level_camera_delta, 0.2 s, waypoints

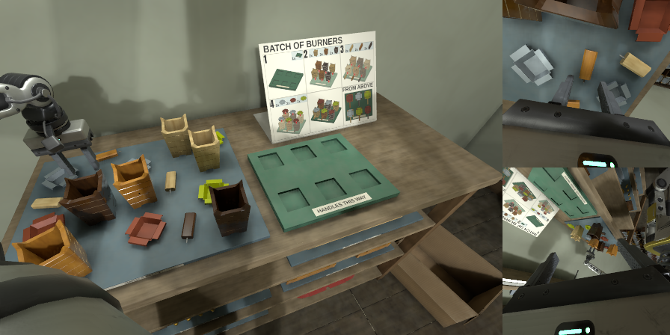R 341 181 104, -61 60 52, -17 55 -82, 110. L -432 417 419, 0 100 0, -94 0 -35, 46. Base. Head 26 45. Camera 1338, 0 71 71, 100 0 0

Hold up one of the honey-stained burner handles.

R460500570481543587500 L500500500500501500500 B500500500
